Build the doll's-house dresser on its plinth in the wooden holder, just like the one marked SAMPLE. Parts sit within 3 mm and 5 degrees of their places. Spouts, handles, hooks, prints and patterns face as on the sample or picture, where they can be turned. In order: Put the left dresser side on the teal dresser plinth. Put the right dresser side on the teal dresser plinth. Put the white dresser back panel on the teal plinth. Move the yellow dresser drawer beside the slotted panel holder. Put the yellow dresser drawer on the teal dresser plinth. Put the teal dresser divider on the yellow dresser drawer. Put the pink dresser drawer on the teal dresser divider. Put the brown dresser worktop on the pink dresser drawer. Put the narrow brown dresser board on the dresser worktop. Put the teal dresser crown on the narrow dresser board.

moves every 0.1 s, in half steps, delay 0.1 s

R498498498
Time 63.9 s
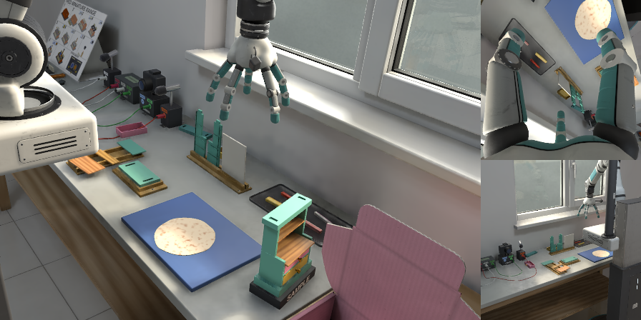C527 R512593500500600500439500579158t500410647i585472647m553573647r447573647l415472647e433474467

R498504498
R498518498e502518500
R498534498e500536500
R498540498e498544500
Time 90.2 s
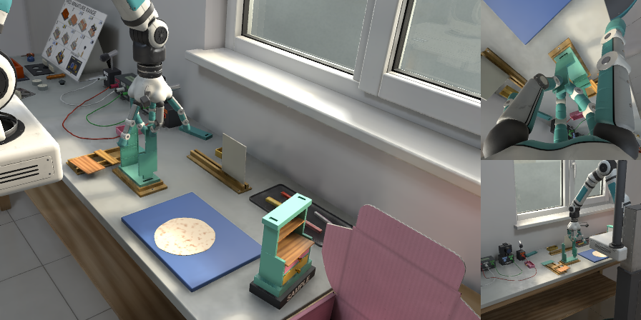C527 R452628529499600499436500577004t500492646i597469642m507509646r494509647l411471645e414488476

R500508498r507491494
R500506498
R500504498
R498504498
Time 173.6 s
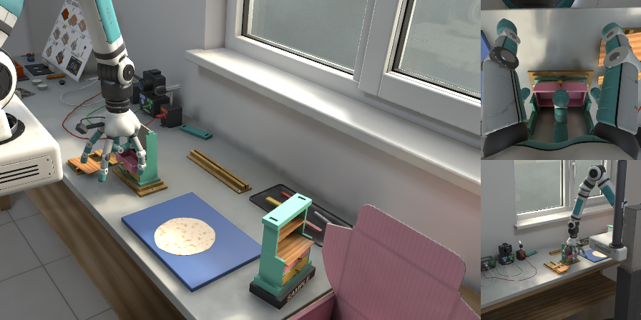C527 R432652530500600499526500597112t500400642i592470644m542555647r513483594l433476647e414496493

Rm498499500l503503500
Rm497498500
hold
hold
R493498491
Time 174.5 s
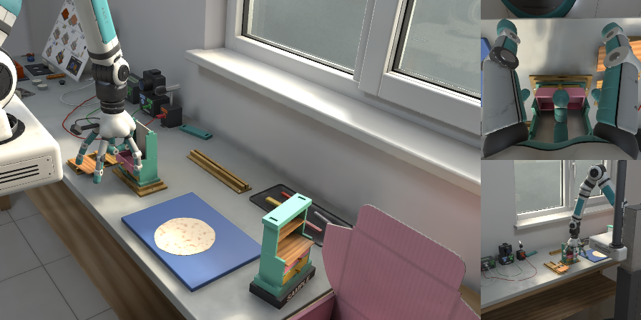C527 R428652527500600499525501597112t500400642i592470644m541556647r513483594l433478647e412495492

R446496494500460500500
R459496513500456500500
R478496525500462502500
R498498526500478502500
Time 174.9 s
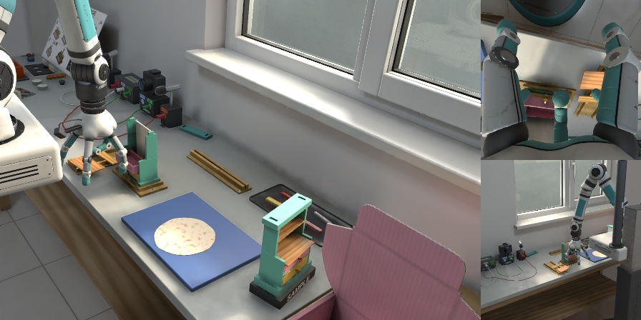C527 R417651526501600500500500600112t500400642i592470644m541556647r513483594l433478647e406493491

R513498521
R517498515
R515500509
R512500507
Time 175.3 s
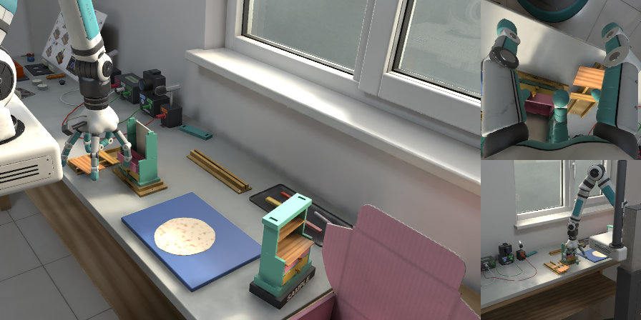C527 R419651531500600500490500599112t500400642i592470644m541556647r513483594l433478647e407495493

R506498504
hold
R500498498
hold
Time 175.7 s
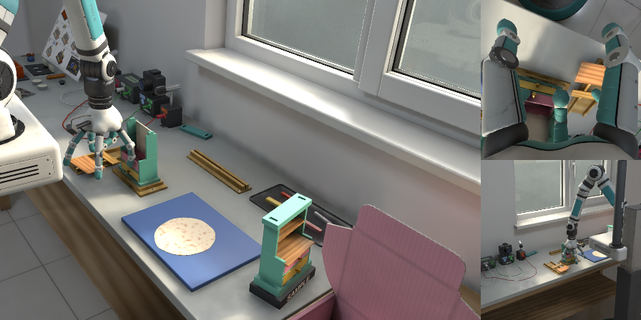C527 R420651533500600500490500600112t500400642i592470644m541556647r513483594l433478647e407495494

hold
R494496494
R485494491
R464492495500506500500
R444492504500512500500
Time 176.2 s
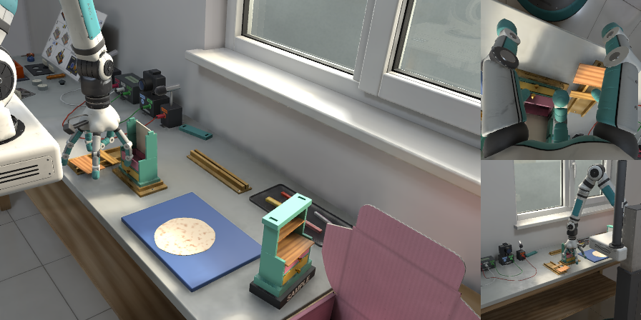C527 R418651532500600500491500600112t500400642i592470644m541556647r513483594l433478647e407495493

R426502519502516500500
R422516529502520500500
R432528529500520500500
R450532525500516502500
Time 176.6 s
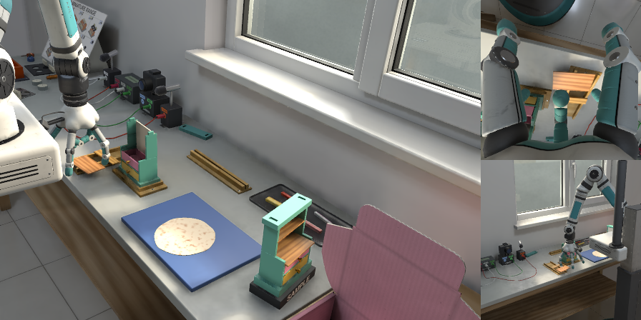C527 R400654538501600500506500600112t500400642i592470644m541556647r513483594l433478647e396497499

R473528514
R490520503
R498508498500502500500
R500500498
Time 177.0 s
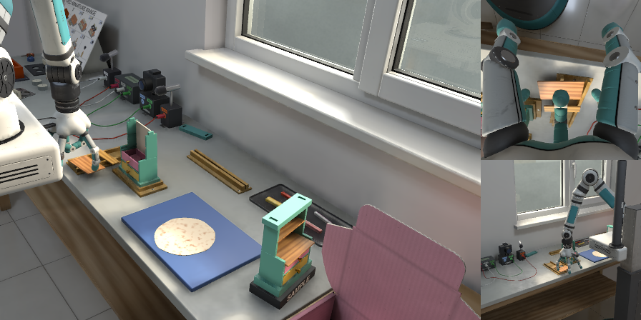C527 R397659540500600500510500600112t500400642i592470644m541556647r513483594l433478647e395500503

hold
hold
R500506498
R500514498
R500520498
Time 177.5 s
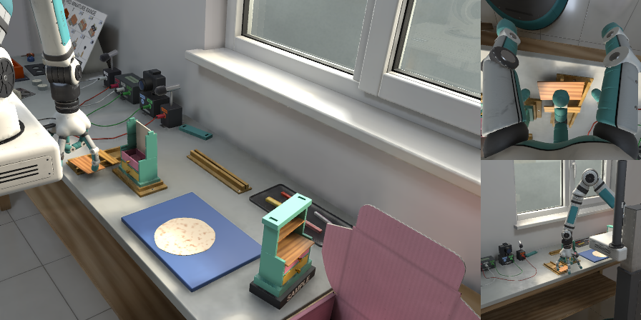C527 R397659540500600500510500599112t500400642i592470644m541556647r513483594l433478647e395501504

R502522498
R502518498
R500510498
Rm499500500
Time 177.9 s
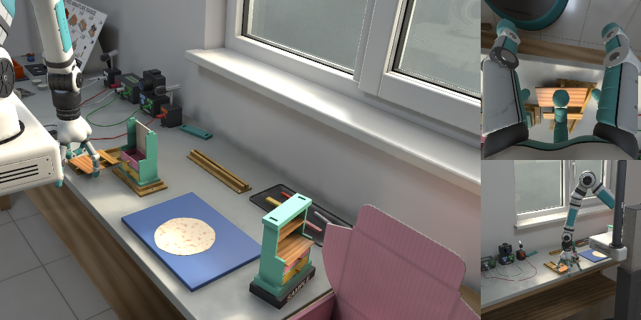C527 R397664540500600500510500599112t500400642i592470644m541556646r513483594l433478647e395504507

R500504496500500500500
R500502496m496498501
Rm495497501
Rm498500501l510504500
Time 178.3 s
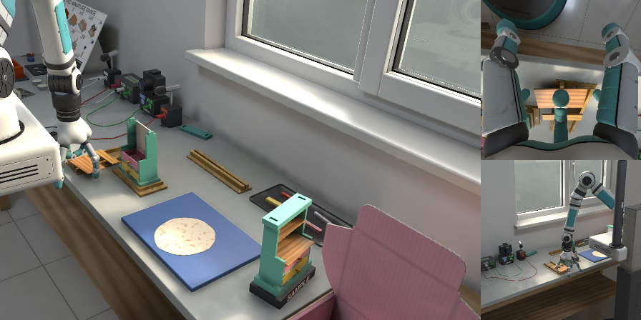C527 R397665540500600501510499599114t500400642i592470644m542558646r513483594l433478647e395505508

Rm494492500l518506500
Rm489484500l518506500
Rm489485501l516505500
hold
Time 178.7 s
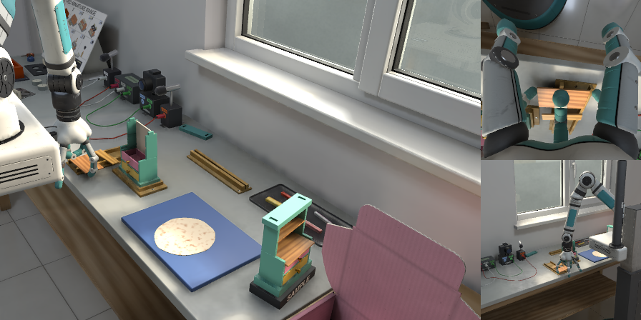C527 R396664541500600501510499599112t500400642i592470644m541556646r513483594l452485647e395505508

hold
Rl507503499
Rl509504498
Rl511505497
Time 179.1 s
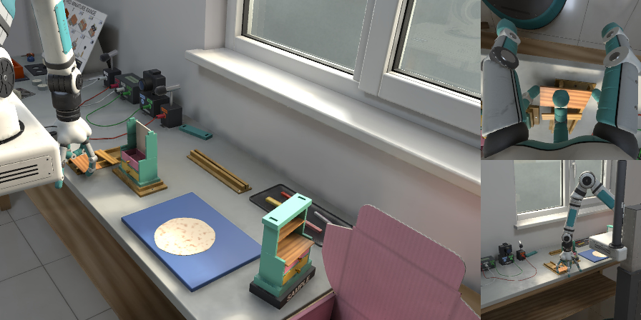C527 R396664540500600501510499599112t500400642i592470644m541556646r513483594l455485647e395505508

Rl511506496
Rl511507496
Rl510508497
Rl509509497
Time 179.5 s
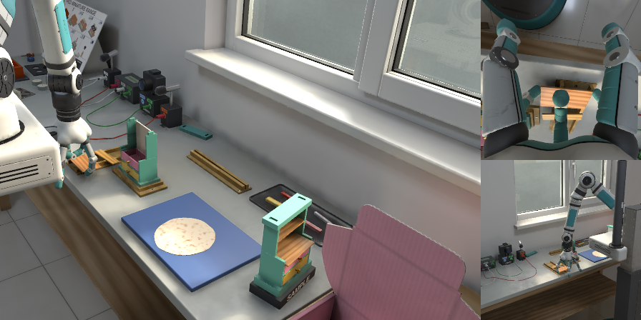C527 R397664540500600501510499599113t500400642i592470644m542557646r513483594l458485646e395505508

R500500496l509510498
R500492496l509510498
R502482494l509509499
R511472487l510506499
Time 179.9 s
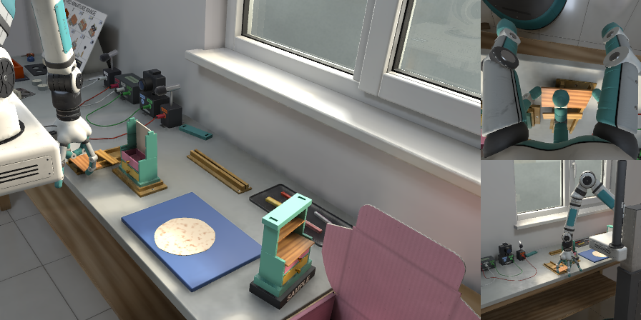C527 R397663540500600501511499599112t500400642i592470644m541555647r513483594l457489647e395504507

R522464477498504500500
R539456465500506500500
R554452452500508500500
R564454442500512500500
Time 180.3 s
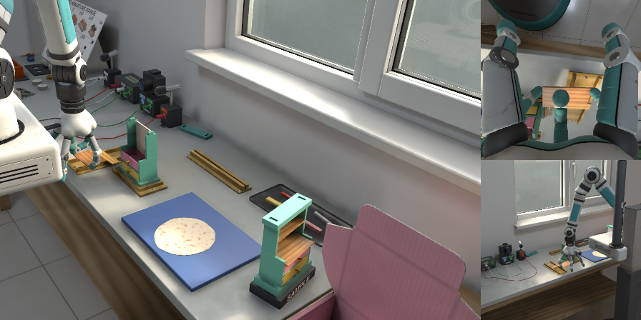C527 R403655534500600501514499599109t500400642i592470644m540552647r513483594l458489647e398498500

R571462437500512500500
R568472445498510498500
R561480458498510498500
R548490475
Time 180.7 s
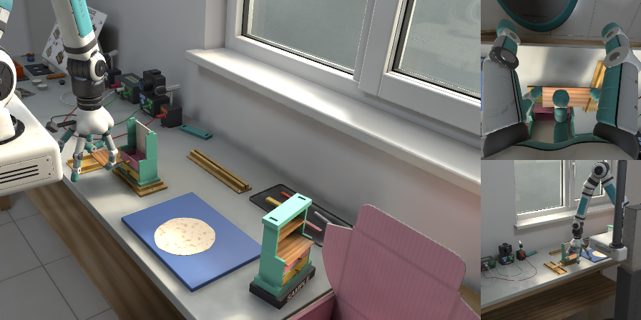C527 R418648522500600500522500598109t500400642i592470644m540552647r513483594l458489647e405491487

R535498486500504500500
R522504498
R512504503
R504502502
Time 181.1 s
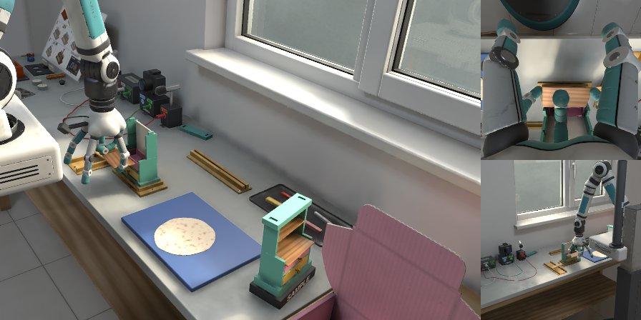C527 R425648520499600500525500597109t500400642i592470644m540552647r513483594l458489647e409490485

R500500498500500498500
hold
R500498498
hold
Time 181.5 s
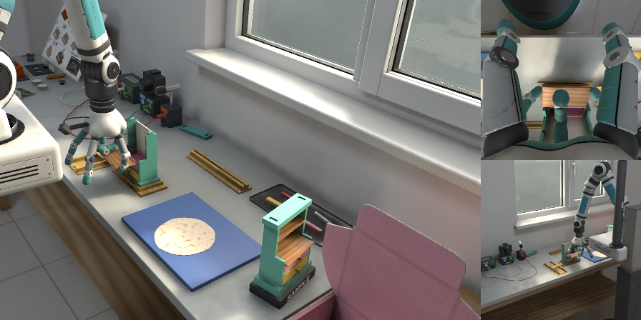C527 R425648520500600500525500597109t500400642i592470644m540552647r513483594l458489647e410491485

R500498498502498502500
R502498496504496502500
R502498494504494504500
R502498494506490504500
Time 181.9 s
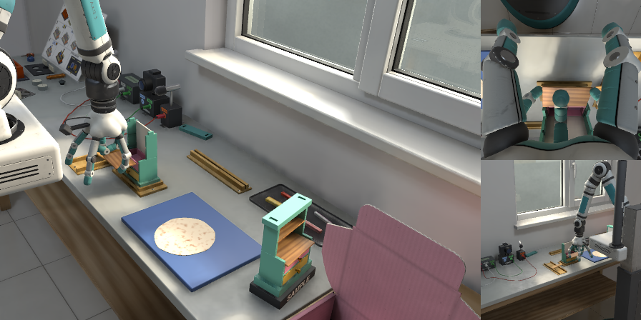C527 R425648520499600502523499597109t500400642i592470644m540552647r513483594l458489647e410491485

R504500496508490505500
R504500496508490505500
R504498496506492504500
R502498496504496502500
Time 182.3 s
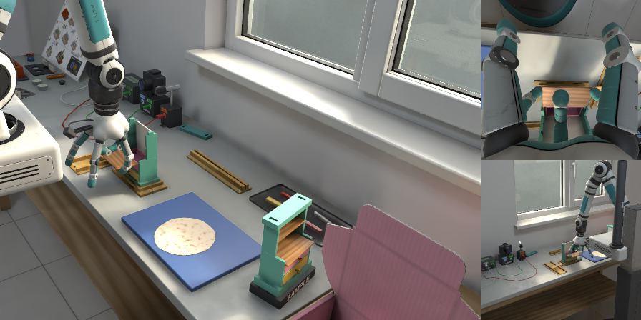C527 R426648520495600506515494599109t500400642i592470644m540552647r513483594l458489647e412490484

R502498498502498502500
R502498500
R506498502
R508498503
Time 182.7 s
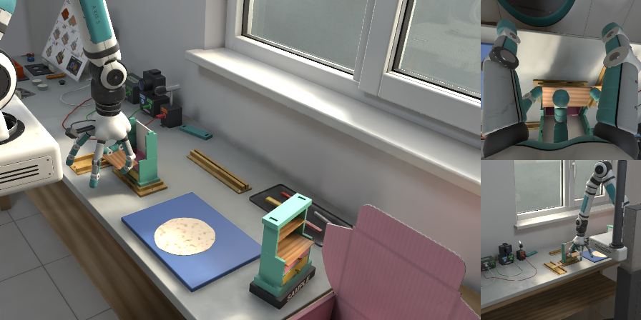C527 R427648520493599507514494599109t500400642i592470644m540552647r513483594l458489647e413490483

R506498502
R504500502
hold
hold
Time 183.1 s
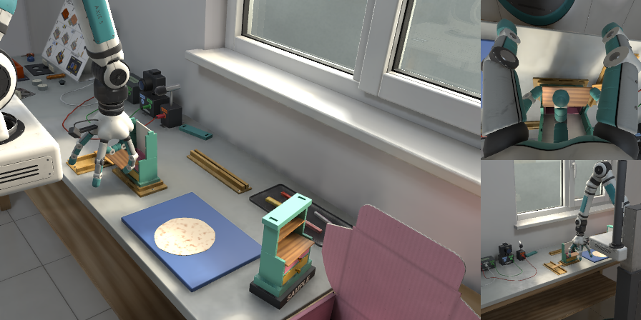C527 R428648521493600507514494599109t500400642i592470644m540552647r513483594l458489647e414491484

hold
R502498498
R506498502
R510498507
R513498509
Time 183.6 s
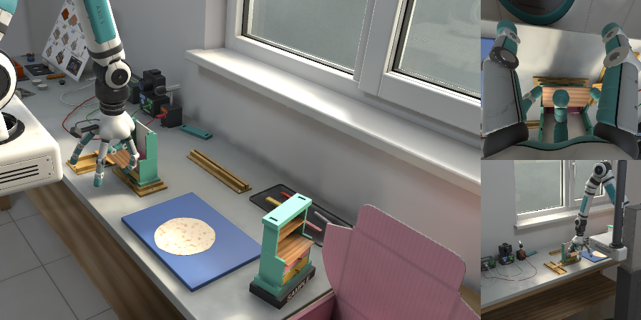C527 R429648522493599507514494599109t500400642i592470644m540552647r513483594l458489647e414491484

R515498509
R515498509
R517496511
R513498511
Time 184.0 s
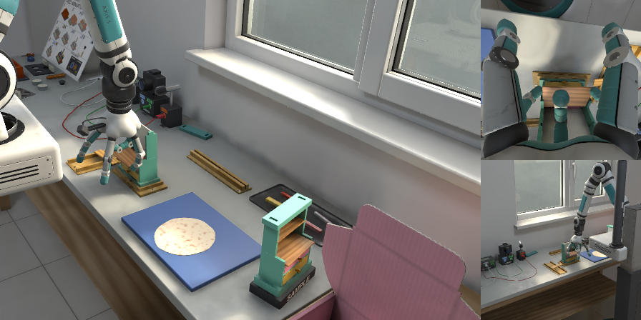C527 R432648524493599507514494599109t500400642i592470644m540552647r513483594l458489647e415492485

R510498507
R506498502
R502498500
hold
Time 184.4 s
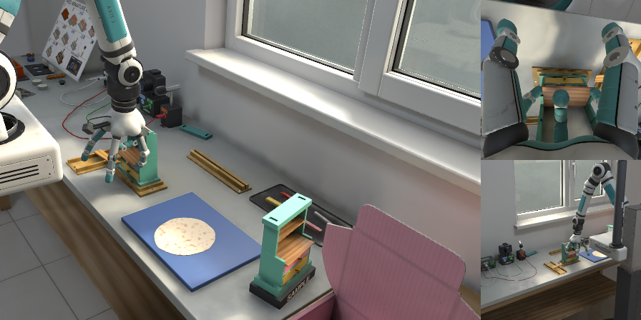C527 R434648526493600507514494599109t500400642i592470644m540552647r513483594l458488647e416493485

hold
Rt500499499i507498496m498501499l488496500
Rt500484489i514496491m497502499l482494501
Rt500478482i513496491m496503498l482495501
Rt500482485i512496491m499502499l482494499
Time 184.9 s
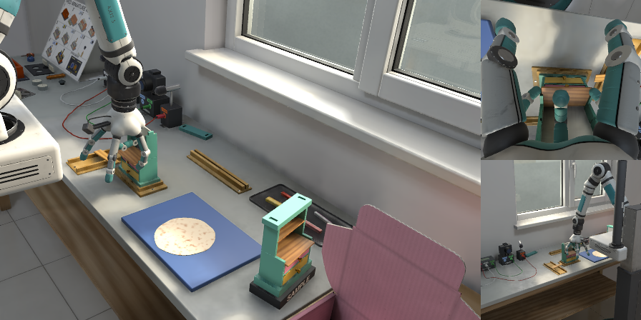C527 R434648526493599507514494599112t500395639i598468640m538552647r513483594l450485648e416493485

Ri509497493m501500500l491496498
Rm502499501l497498498
Rm502499501l502499499
Rl502500500
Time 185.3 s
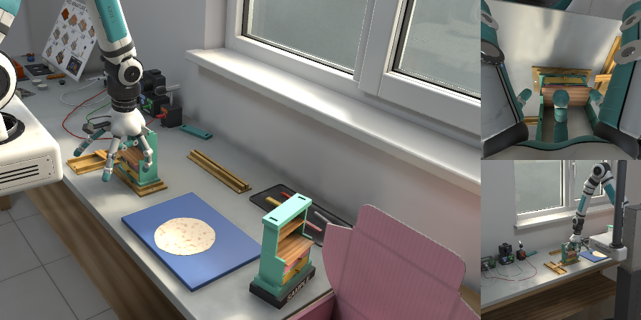C527 R434648526493600507514494599123t500379626i611464631m538554646r513483594l436480647e416493485

Ri500500499
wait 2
R493500491
R483500483
R467498478500496498500
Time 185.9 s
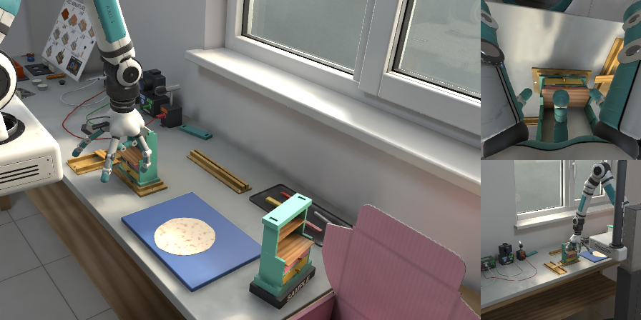C527 R433648525493600507514494599123t500379626i610465631m538553647r513483594l438480647e416492485

R455498481498492498500
R446500498496486496500
R444502520494478494500
R449502537495476492500
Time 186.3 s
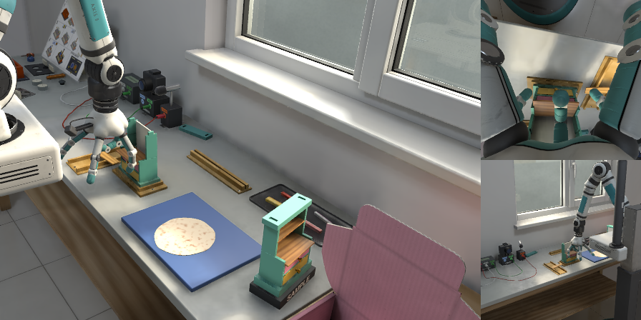C527 R421648525496600504503496600123t500379626i610465631m538553647r513483594l438480647e409491487

R459502541494478494500
R477502537494484496500
R496500526498490498500
R505498514500496500500
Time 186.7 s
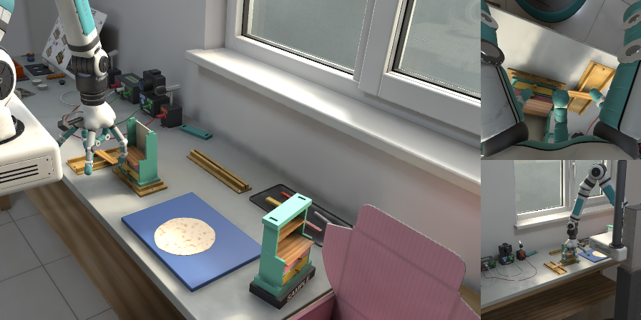C527 R416649533500600500490500599123t500379626i610465631m539553647r513483594l438480647e405493492

R506496506
R504498500
hold
hold
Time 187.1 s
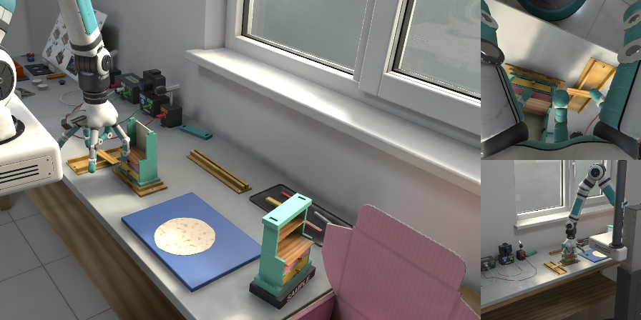C527 R417649534500600500490500599123t500379626i610465631m539553647r513483594l438480647e405494492

hold
R494496494
R487496491
R476494498500502500500
R465494510500506500500
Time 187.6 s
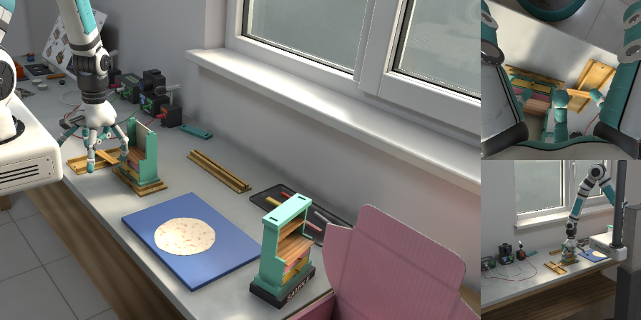C527 R416648533500600500490500599123t500379626i610465631m539553647r513483594l438480647e404493492

R452496527500510500500
R445500542500512500500
R454506557502514500500
R473514564502516502500
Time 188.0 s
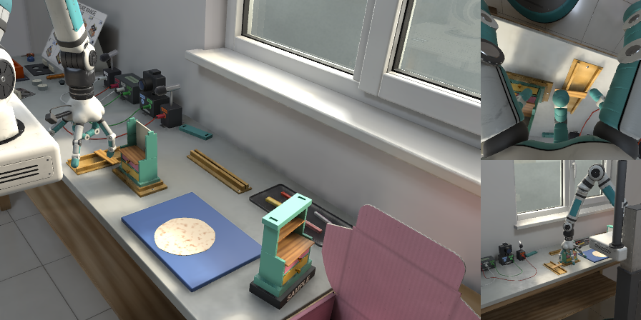C527 R406648539501600500497500600123t500378626i610465631m538553647r513483594l438480647e399494494

R498522558500516502500
R517528547500514500500
R526530532502510500500
R529528518502506500500
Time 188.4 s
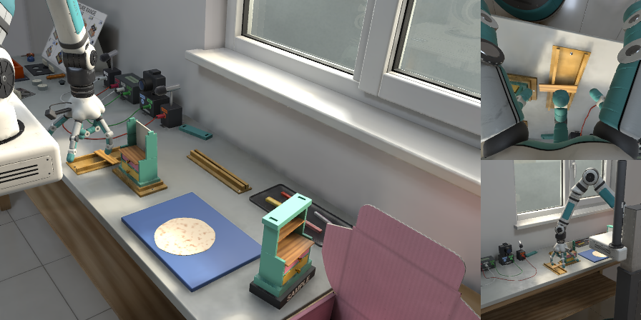C527 R404653553500600499509500600123t500378626i610465631m539553647r513483594l438480647e398501503

R520522507
R506514500500502500500
R500506498
hold
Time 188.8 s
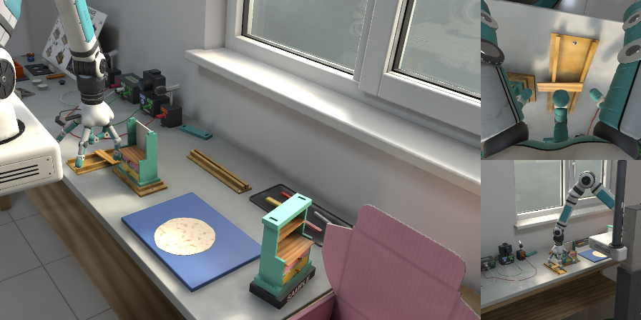C527 R408658555500600500512500599123t500378626i610465631m539553647r513483594l438480647e401506508

hold
R500504498
R500512498
R500520498
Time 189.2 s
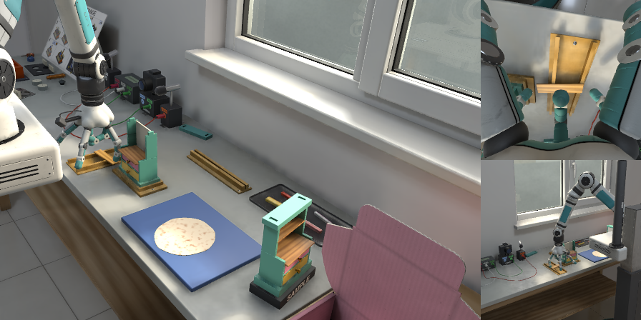C527 R408660555500600500512500599123t500378626i610465631m539553647r513483594l438480647e401506508

R500524498
R500518496
R500510496
hold
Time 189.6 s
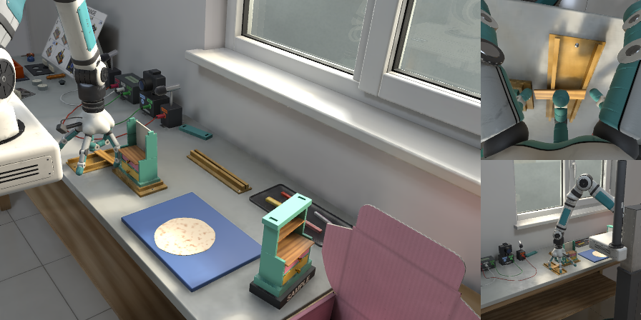C527 R408665555500600500512500599123t500378626i610465631m539553647r513483594l438480647e402510512

hold
hold
Rm490486500l517505500
hold
Rm491487500l516505500
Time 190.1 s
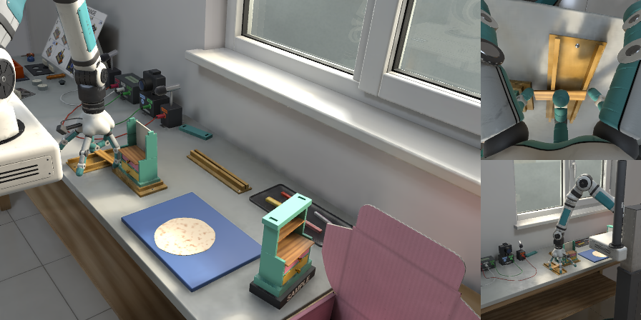C527 R408665555500600500512500599118t500378626i610465631m535547647r513483594l445481647e402510512

Rm489487499l517507498
Rm488487498l516508498
Rm487488498
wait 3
R498490498
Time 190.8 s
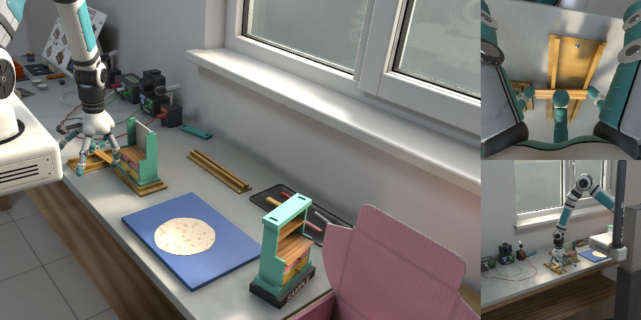C527 R408665555500600500512500599118t500378626i610465631m536545647r513483594l447480648e402510512

R498478496
R493464485
R488452473502502500500
R487442459502504500500
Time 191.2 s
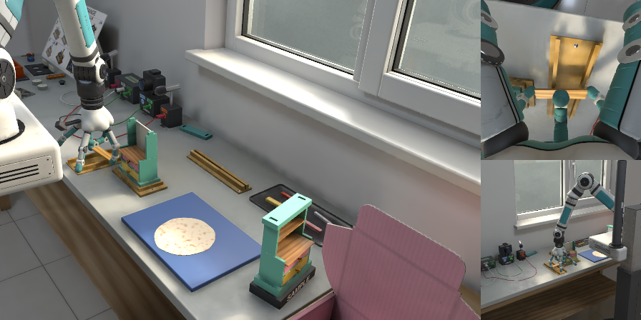C527 R408660554500600500512500599118t500378626i610465631m536545647r513483594l447480648e401506509

R492436447500506500500
R510440439498508500500
R533448436498508500500
R558454440500508500500
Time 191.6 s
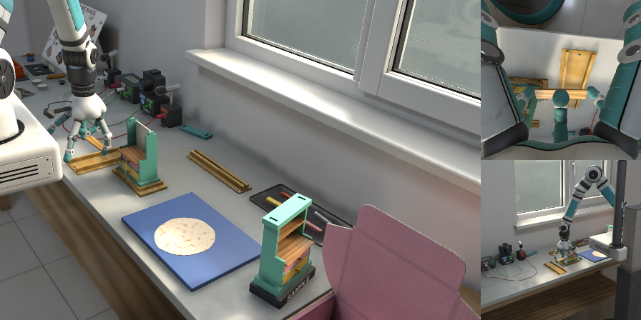C527 R407647544500600500516499599118t500378626i610465631m536545647r513483594l447480648e399495495

R576458445500508500500
R579468453498508500500
R573478465498506500500
R558490480500504500500
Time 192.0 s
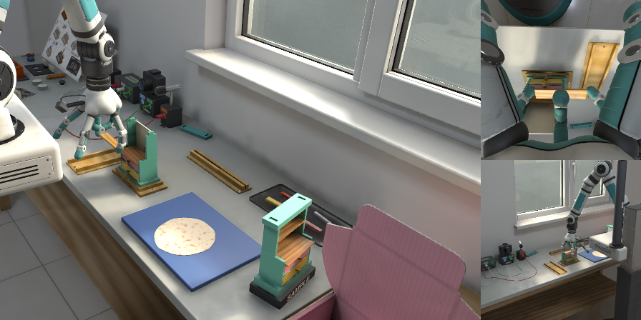C527 R422639532500600501523499597118t500378626i610465631m536545647r513483594l447480648e405488482

R543498493
R526502500
R514504503
R504502502
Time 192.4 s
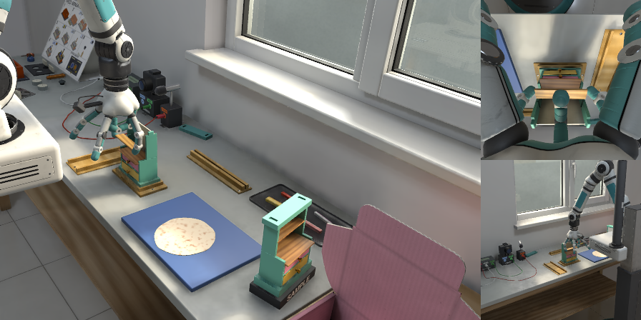C527 R432638530499600501524500597118t500378626i610465631m536545647r513483594l447480648e409488481

R500500500500502498500
hold
R500498496500500500500
hold
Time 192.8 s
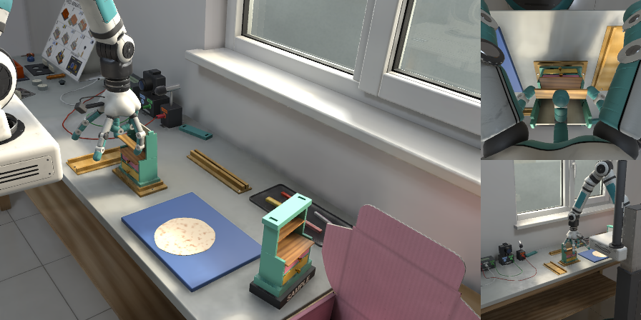C527 R432638530500600500525499597118t500378626i610465631m536545647r513483594l447480648e409489482

R500498498
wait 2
R500498500
R502500500500498500500
R506500502
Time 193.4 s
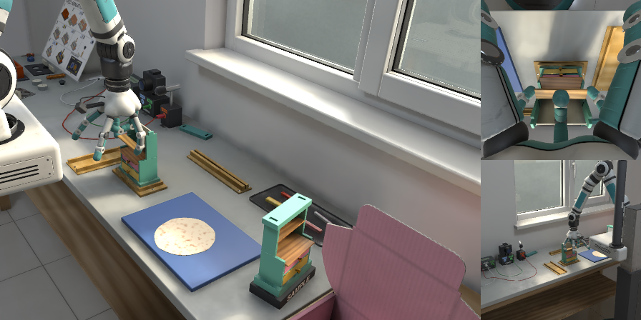C527 R432638530500600500525500597118t500378626i610465631m536545647r513483594l447480648e409489482

R508498505
R508498505
R508498503
R506498500
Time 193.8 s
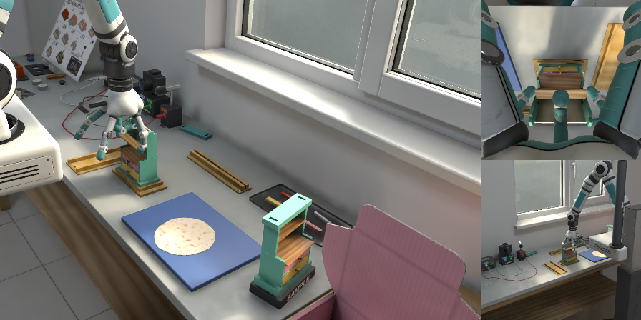C527 R434638532500600500524500597118t500378626i610465631m536545647r513483594l447480648e410489483

R502498500
hold
R500498498
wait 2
R502498500
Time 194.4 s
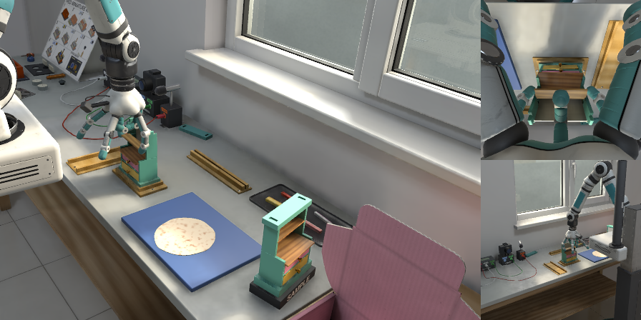C527 R435638532500600500524500597118t500378626i610465631m536545647r513483594l447480648e410490483

R506500500
R506500500
R504498502
R502498500
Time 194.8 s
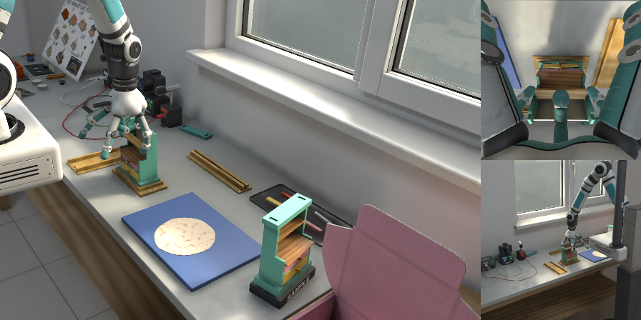C527 R436638533500600500524500597118t500378626i610465631m536545647r513483594l447480648e411490483

hold
hold
Rm507510500l488496500
Rm510514499l482494499
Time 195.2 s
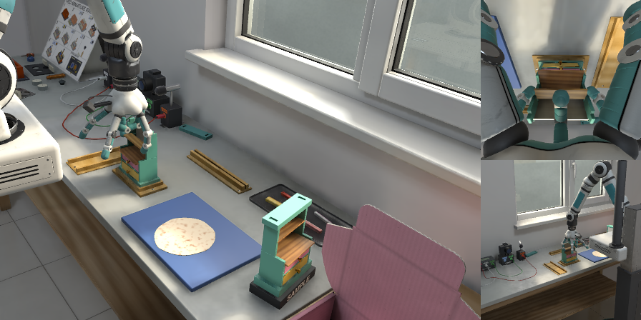C527 R436639533500600500524500597119t500378626i610465631m536546648r513483594l446480648e411490484

Rm511515498l482494498
Rm509513498l484496498
Rm504508500
Rm502505501l494500500
